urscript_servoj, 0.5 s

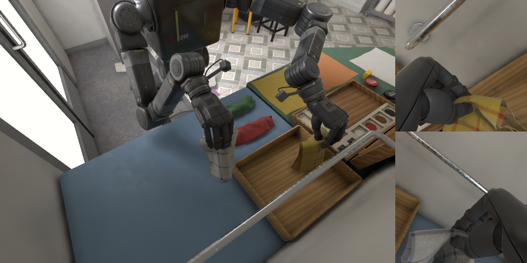R joints 37 11 -17 126 -3 -95 22, 529 -172 232, 45 -3 -89, 89 -7 45, 0, tips 15 37 125, 21 51 126, 4 49 126, -13 47 121, -27 49 109. L joints 84 31 -87 90 25 -63 75, 659 110 162, 38 0 -92, -92 0 -38, 0, tips 16 -38 126, 22 -53 126, 3 -50 127, -13 -47 122, -28 -49 109. Torso joints 266. Base. Camera 719 -367 663, -50 29 -82, 53 85 -2
servoj([0.6385, 0.1867, -0.2979, 2.2071, -0.0606, -1.6591, 0.3784]) # right
rq_move(255) # right
set_thumb([0.015, 0.037, 0.125]) # right
set_index([0.021, 0.051, 0.126]) # right
set_middle([0.004, 0.049, 0.126]) # right
set_ring([-0.013, 0.047, 0.121]) # right
set_little([-0.027, 0.049, 0.109]) # right
servoj([1.4628, 0.5407, -1.5126, 1.5789, 0.4428, -1.1000, 1.3044]) # left
rq_move(255) # left
set_thumb([0.016, -0.038, 0.126]) # left
set_index([0.022, -0.053, 0.126]) # left
set_middle([0.003, -0.050, 0.127]) # left
set_ring([-0.013, -0.047, 0.122]) # left
set_little([-0.028, -0.049, 0.109]) # left
set_torso([0.266])
set_base([0.000, 0.000, 0.0000])

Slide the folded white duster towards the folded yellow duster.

set_thumb([0.015, 0.047, 0.122]) # right
set_index([0.020, 0.044, 0.124]) # right
set_middle([0.004, 0.046, 0.124]) # right
servoj([1.3924, 0.5683, -1.5080, 1.6534, 0.1441, -1.0931, 1.4544]) # left
set_thumb([0.017, -0.059, 0.118]) # left
set_index([0.021, -0.042, 0.122]) # left
set_middle([0.004, -0.042, 0.123]) # left
set_little([-0.027, -0.050, 0.109]) # left
